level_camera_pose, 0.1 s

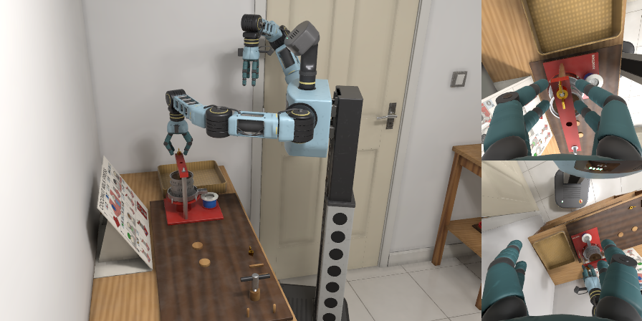R 45 441 1839, 0 100 0, -13 0 -99, 112, tips 19 -66 131, 19 66 131, -19 66 131, -19 -66 131. L -248 715 1731, 0 100 0, 100 0 3, 38, tips 19 27 131, 19 -27 131, -19 -27 131, -19 28 131. Base. Camera 967, 0 40 92, 100 -1 0
R511610710500600500487500401112t500500500i500500500m500500500r500500500 L438679683500600500600500503038t500500500i500500500m500500500r500500500 B500500500

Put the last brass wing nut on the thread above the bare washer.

L438673682500600500600500503039i500499500m500499500
